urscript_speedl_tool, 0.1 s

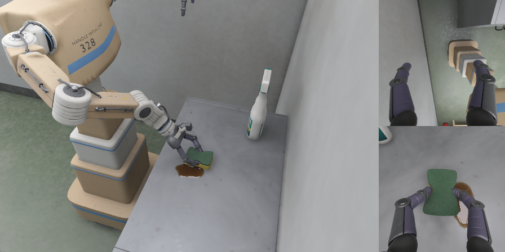R 31 808 651, 68 71 -21, -29 0 -96, 37, tips 0 -28 146, 0 26 147. L -5 535 1314, 0 100 0, -29 0 -96, 126, tips 0 75 146, 0 -74 147. Camera 1734, 0 71 71, 100 0 0

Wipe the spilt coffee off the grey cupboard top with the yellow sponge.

speedl(in_tool([-0.003, 0.150, 0.000, 0.00, 0.00, 0.00]), a=5) # right
rq_move(210) # right
set_thumb([0.000, 0.000, 0.000]) # right
set_index([0.000, 0.000, 0.000]) # right
speedl(in_tool([-0.002, 0.006, -0.003, 0.00, 0.00, 0.00]), a=5) # left
rq_move(0) # left
set_thumb([0.000, 0.000, 0.000]) # left
set_index([0.000, 0.000, 0.000]) # left
